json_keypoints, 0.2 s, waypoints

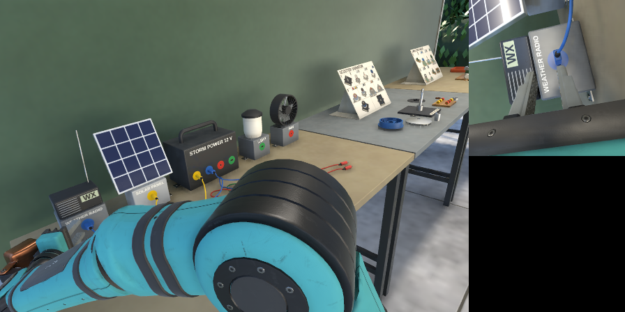R 922 -55 72, 61 -79 -7, -7 4 -100, 28. Camera 216 217 500, 52 -76 -39, -84 -53 -9
{"arm": {"points": [848.1, 39.6, 81.0, 923.2, -55.7, 96.2, 920.1, -53.8, 48.6]}}

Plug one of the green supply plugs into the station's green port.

{"arm": {"points": [815.1, 32.7, 142.3, 891.1, -63.1, 144.0, 887.3, -55.1, 97.2]}}
